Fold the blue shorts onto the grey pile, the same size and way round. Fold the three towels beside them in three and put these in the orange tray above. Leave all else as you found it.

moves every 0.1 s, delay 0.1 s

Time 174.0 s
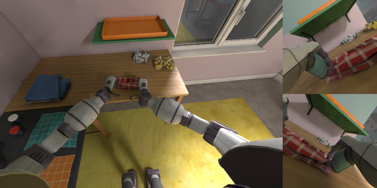C554 R499680401502582557503443582000t523551651i531570654m506571654e593638284 L438680406502583556497556417000t522449651i530432654m506435652e380635254 E494554

R500500494507500499500 L499501494508500500500e512514481
R500501491509500499500 L500503491510500499500
R500500492509501500500 L500501491510500499500
R500500495 L499501494506500500500
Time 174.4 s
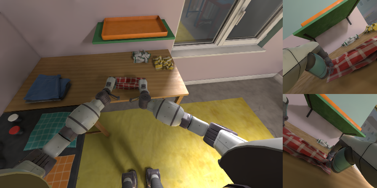C554 R499680399503579562502438579000t523551651i531570654m506571654e593640281 L437680405502579561497562421000t522449651i530432654m506435652e383640248 E494554

R500501498502500500500
R500499501
L500502500
hold
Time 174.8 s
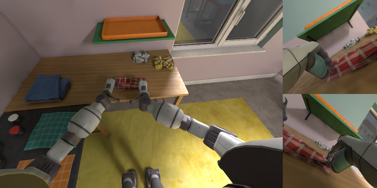C554 R499680398503575567502433575000t523551651i531570654m506571654e593641279 L437680404502574567497567426000t522449651i530432654m506435652e387643244 E494554

hold
hold
R500499500 L500500499
hold
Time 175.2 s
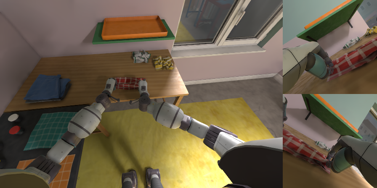C554 R499680398503575566502433575000t523551651i531570654m506571654e593641279 L437680404502574567497567426000t522449651i530432654m506435652e387643244 E494554

hold
hold
R500499498t502524490 L500498499t503476490
R501497497501500501500t501517493i498487495m500494497 L500496498t502482493i499514494m500502499
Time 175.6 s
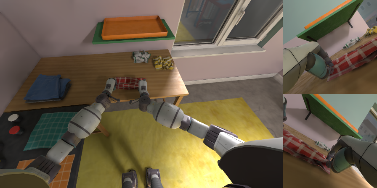C554 R499680398503575566502434575000t523551651i531570654m506571654e593641279 L437680403502574567498567426000t522449651i530432654m506435652e387643244 E494554

R501496496t499501499i499499499m500501499 L499494497t500498499i500502498m500495501
R501496496t498493501i499502500m500502500 L499495497t500505501i500498500m500495502
R500496497t498488502i500507501m500505501 L500495497t500511502i500494500m500492502
R500496497i500505501m500503501 L501495498i500495501
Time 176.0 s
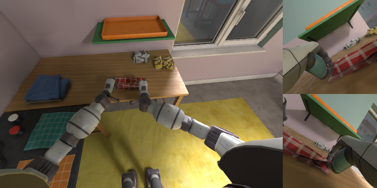C554 R499678397502574567503433574002t523549652i530570653m506572654e593641278 L437678402502574567498567426000t522450651i530430654m506430653e386643243 E494554

R499495498t499492501i500506501m500505501 L501495498t500508501i500494501m500494501
R500495498t500494500i500506500m500506500e503498503 L500495498t500507500i500494500m500494500
R500496499t501494500i500507500m500507500 L500497498t500508500i500492500m500492500
Ri500505500
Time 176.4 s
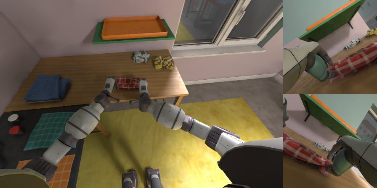C554 R499676395502574567503433574023t521536653i530579655m506579655e594640278 L437676401502574567497567426021t522463653i530422655m506421655e384642243 E494554

hold
Rt500499500m500501500
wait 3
R501496500499498500500 L500495501499503500500
R501490501497495500500 L499489501498505500500
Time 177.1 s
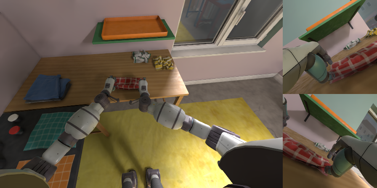C554 R499676395502574567503433574029t522533653i530583655m506583655e595640279 L437676401502574567498567426030t521467653i530417655m506417655e384642243 E494554

R502482502495492499500 L497481502496507501500
R502479501494489499500 L498479501494510501500
R504479501493487500500 L498478502493512501500
R504482502492485499500t500498500i500501500m500501500e533469517 L498481502492514501500t500501500i500499500m500499500
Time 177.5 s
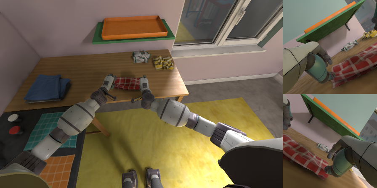C554 R499670396497578563495437578029t522533653i530583655m506583655e601635281 L437670401507577563490563423030t521467653i530417655m506417655e372632248 E494554

R503487502493484498500i500502500m500502500e531467520 L499487502492515502500t500502500i500498500m500498500
R502492503494484496500t500499500i500501500m500501500 L498491503493516504500t500501500i500499500m500499500
R501499502494484495500t500497500i500503500m500503500 L499497503494516505500t500503500i500497500m500497500
R501497504494484494500t500499500i500501500m500501500 L499496504495516506500t500501500i500499500m500499500
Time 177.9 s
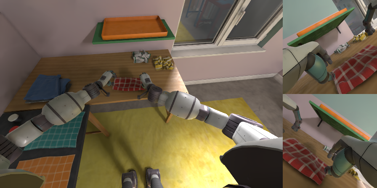C554 R500665396488583555479444580032t521532653i530584655m506585655e613624288 L437665402515583554476556421033t521468653i530416655m506415655e357612260 E494554

R501497505494485495500t500496500i500504500m500504500 L499496504495516506500t500504500i500496500m500496500
R501497505495486495500t500501500i500499500m500499500 L499497504495515505500t500501500i500501500m500501500e488447534
R500499504495487496500t500497500i500503500m500502500 L500497505495513504500t500503500i500497500m500498500e494450534
R500498505495488496500t500496500i500504500m500504500 L501498505496512504500t500504500i500496500m500497500e498450535
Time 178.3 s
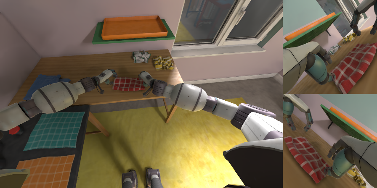C554 R500664397485587546459452578038t521529653i530587655m506587655e619612296 L437664402518587546455549425038t521471653i530413655m506412655e350592272 E494554

R500498505496489496500t500499500i500500499m500500499 L501496506496512505500t501500500i500499500m500499500e501446537
R500498505496489496500t500498500i500501500m500502500 L502498504496511505500t500502500i500498500m500498500e506444539
R499500505496489496500t500496500i500503500m500503500 L502498505496511504500t500503500i500497500m500497500e511442541
R499497507496489496500t500499500i500501500m500501500 L502496506496512504500t500501500i500499500m500499500e517442541
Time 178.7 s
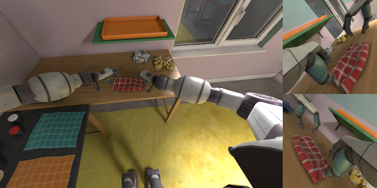C554 R500664398483591538443460571041t521527653i530589654m506589654e621601303 L438664404519591537439541432042t522473653i530411655m506411655e351574285 E494554

R498499507495487496500t500497500i500503500m500503500 L502499507495512505500t500503500i500498500m500497500e525442544
R497498509495486495500t500499500i500501500m500501500 L504499508495514506500t500501500i500500499m500499500
R497498511494485494500t500496500i500504500m500504500 L504498509495515507500t500504500i500496500m500496500
R497499510494484494500t500499500i500501500m500501500e483443538 L504498510494516507500t500501500i500499500m500500499
